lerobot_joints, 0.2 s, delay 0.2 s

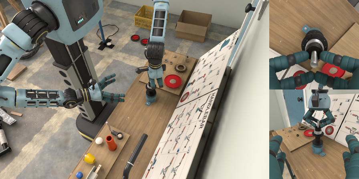R joints -39 65 -24 124 27 22 91, 320 -134 173, 63 76 -17, 77 -64 -1, 112, tips 19 -66 131, 19 66 131, -19 66 131, -19 -66 131. L joints 86 9 -113 80 -90 66 -161, 455 -5 133, -1 0 -100, -60 80 0, 15, tips 19 16 109, 19 -16 109, -19 -7 104, -19 7 104. Torso joints 820. Base. Camera 706 -572 905, -33 51 -80, 88 48 -7
{"right_j1.pos": -38.6, "right_j2.pos": 64.9, "right_j3.pos": -24.2, "right_j4.pos": 124.2, "right_j5.pos": 26.6, "right_j6.pos": 21.6, "right_j7.pos": 91.0, "right_grip.pos": 100, "right_thumb_x.pos": 18.6, "right_thumb_y.pos": -66.0, "right_thumb_z.pos": 131.1, "right_index_x.pos": 18.6, "right_index_y.pos": 65.9, "right_index_z.pos": 131.1, "right_middle_x.pos": -18.6, "right_middle_y.pos": 65.9, "right_middle_z.pos": 131.1, "right_ring_x.pos": -18.6, "right_ring_y.pos": -65.9, "right_ring_z.pos": 131.1, "left_j1.pos": 85.8, "left_j2.pos": 8.9, "left_j3.pos": -112.9, "left_j4.pos": 80.3, "left_j5.pos": -89.9, "left_j6.pos": 66.1, "left_j7.pos": -160.6, "left_grip.pos": 13, "left_thumb_x.pos": 18.6, "left_thumb_y.pos": 15.7, "left_thumb_z.pos": 108.9, "left_index_x.pos": 18.6, "left_index_y.pos": -15.6, "left_index_z.pos": 109.0, "left_middle_x.pos": -18.6, "left_middle_y.pos": -7.4, "left_middle_z.pos": 104.4, "left_ring_x.pos": -18.6, "left_ring_y.pos": 7.5, "left_ring_z.pos": 104.5, "t1.pos": 820.3, "forward.pos": 0.0, "left.pos": 0.0, "turn_left.pos": 0.0}

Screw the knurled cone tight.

{"right_j1.pos": -38.5, "right_j2.pos": 64.9, "right_j3.pos": -24.2, "right_j4.pos": 124.2, "right_j5.pos": 26.6, "right_j6.pos": 21.6, "right_j7.pos": 91.0, "right_grip.pos": 100, "right_thumb_x.pos": 18.6, "right_thumb_y.pos": -65.8, "right_thumb_z.pos": 131.2, "right_index_x.pos": 18.6, "right_index_y.pos": 65.7, "right_index_z.pos": 131.2, "right_middle_x.pos": -18.6, "right_middle_y.pos": 65.7, "right_middle_z.pos": 131.2, "right_ring_x.pos": -18.6, "right_ring_y.pos": -65.7, "right_ring_z.pos": 131.2, "left_j1.pos": 85.9, "left_j2.pos": 9.6, "left_j3.pos": -113.1, "left_j4.pos": 81.4, "left_j5.pos": -90.5, "left_j6.pos": 65.7, "left_j7.pos": -152.2, "left_grip.pos": 21, "left_thumb_x.pos": 18.6, "left_thumb_y.pos": 20.9, "left_thumb_z.pos": 108.8, "left_index_x.pos": 18.6, "left_index_y.pos": -20.6, "left_index_z.pos": 108.9, "left_middle_x.pos": -18.6, "left_middle_y.pos": -13.0, "left_middle_z.pos": 104.9, "left_ring_x.pos": -18.6, "left_ring_y.pos": 13.0, "left_ring_z.pos": 105.0, "t1.pos": 820.3, "forward.pos": 0.0, "left.pos": -0.1, "turn_left.pos": 0.0}
